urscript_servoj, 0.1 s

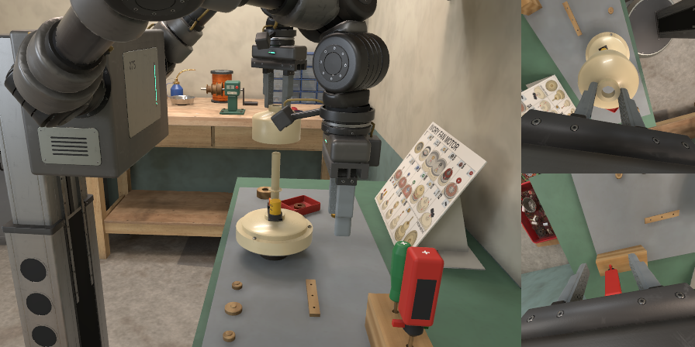R joints 127 42 -127 97 -77 25 138, 529 -377 287, 0 0 -100, -4 100 0, 64. L joints 134 2 -104 103 -67 40 -108, 423 2 378, 0 0 -100, -84 54 0, 35. Torso joints 751. Base. Camera 463 -957 539, -7 95 -32, 100 8 2
servoj([2.2177, 0.7270, -2.2104, 1.6996, -1.3379, 0.4379, 2.4002]) # right
rq_move(107) # right
servoj([2.3443, 0.0307, -1.8150, 1.7981, -1.1624, 0.7039, -1.8926]) # left
rq_move(174) # left
set_torso([0.751])
set_base([0.000, 0.000, 0.0000])

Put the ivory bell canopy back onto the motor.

servoj([2.2194, 0.7289, -2.2097, 1.7031, -1.3382, 0.4375, 2.4018]) # right
rq_move(106) # right
servoj([2.3119, 0.0255, -1.8156, 1.8216, -1.1477, 0.6591, -1.8641]) # left
rq_move(196) # left
set_base([0.000, 0.000, -0.0001])
